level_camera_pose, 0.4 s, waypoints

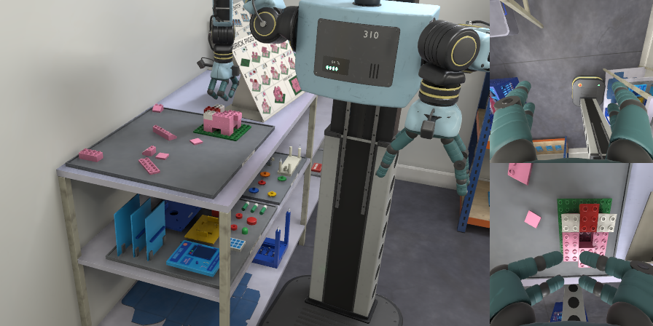R -58 599 1624, 0 100 0, 39 0 92, 19, tips 19 -18 109, 19 17 109, -19 17 109, -19 -17 109. L 311 416 789, 0 100 0, -90 0 44, 112, tips 19 66 131, 19 -66 131, -19 -66 131, -19 66 131. Base. Camera 728, 1 45 89, 100 -2 0
R486650656500600500539500592019t500500500i500500500m500500500r500500500 L578604447500600500410500544112t500500500i500500500m500500500r500500500 B500500500

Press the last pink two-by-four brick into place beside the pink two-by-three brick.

Ri500500499 B556506502
